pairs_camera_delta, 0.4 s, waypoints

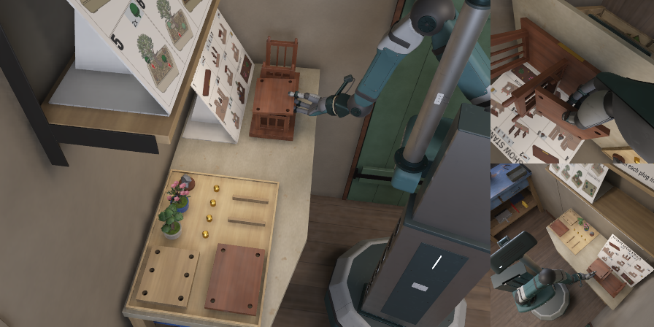R 152 -223 1493, -90 -42 10, -12 46 88, 7, tips 15 42 124, 21 64 125, 4 64 125. Base. Camera 2010, 0 -63 -77

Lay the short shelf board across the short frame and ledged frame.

position x=+0 y=+1 z=+5 rotation rx=+0.0 ry=-0.4 rz=+0.3 grip=-7 thumb thumb_x=+1 thumb_y=+13 thumb_z=-5 index index_x=+0 index_y=-7 index_z=-2 middle middle_x=+0 middle_y=-5 middle_z=-2 | base forward=+0 left=+0 turn_left=+0.0
